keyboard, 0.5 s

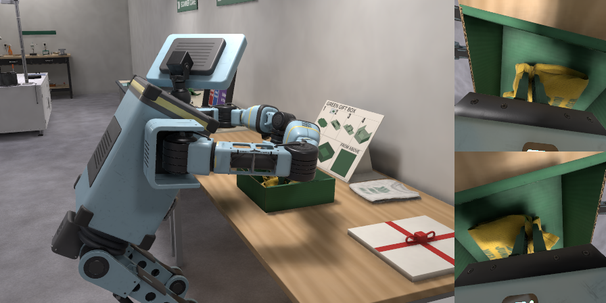R 193 547 1477, -23 97 -3, -92 -23 -31, 11. L 157 541 1579, -25 96 -13, 91 28 32, 9. Base. Camera 1404, 0 27 96, 100 1 0

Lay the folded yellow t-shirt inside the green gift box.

R> a1 r2 k1 j2 x4 L> a2 r3 k1 j2 x2
